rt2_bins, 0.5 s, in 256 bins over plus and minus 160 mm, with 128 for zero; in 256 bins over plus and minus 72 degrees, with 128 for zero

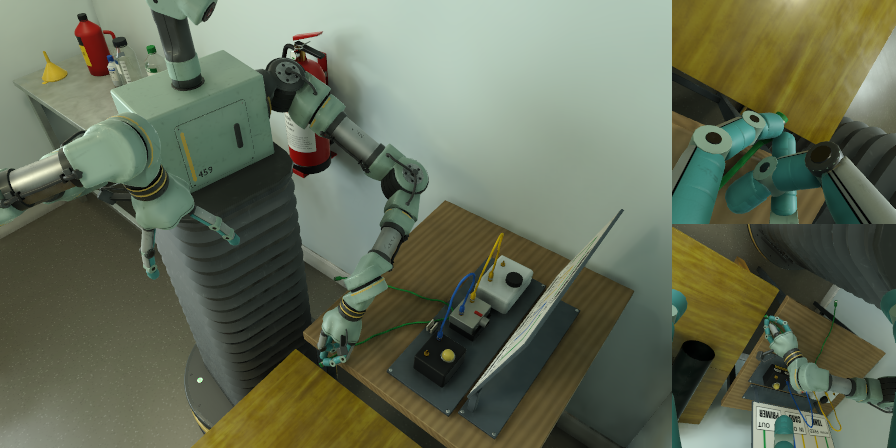R 339 -187 1277, -15 22 -96, -20 95 25, 142, tips 0 -82 147, 71 41 147, -71 41 147. L 434 0 821, -11 -46 -88, -21 -85 48, 16, tips 0 -29 102, 9 -4 146, -8 -5 147. Base. Camera 1003 -361 1890, -58 43 -69, 63 78 -4

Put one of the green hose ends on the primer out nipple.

0 128 128 128 128 128 128 0 128 128 128 128 128 128 128 128 128 128 128 128 128 128 128 195 128 128 128 136 123 128 118 123 128 128 128 128
